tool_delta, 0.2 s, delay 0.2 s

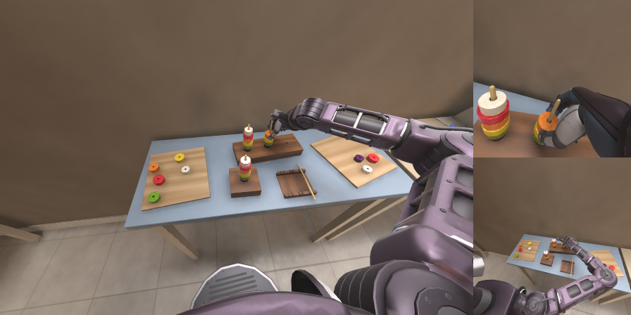R 126 390 454, -37 93 6, 13 -1 99, 29, tips 13 18 104, 20 60 106, 5 60 105, -8 35 49, -18 33 45. Base. Camera 1354, 0 76 65, 100 0 0

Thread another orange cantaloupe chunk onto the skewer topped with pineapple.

R500500500500500500499t500500500i500500500r500500501l500500500 B500500500
